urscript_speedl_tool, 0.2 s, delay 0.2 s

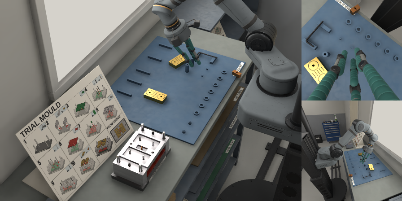R 185 1244 1624, 48 87 -6, 68 -41 -61, 24. Base. Camera 1331, 0 67 74, 100 1 0

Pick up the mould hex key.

speedl(in_tool([0.214, -0.076, 0.055, -0.19, 0.11, -0.12]), a=5)
rq_move(206)
set_base([0.000, 0.000, 0.00])
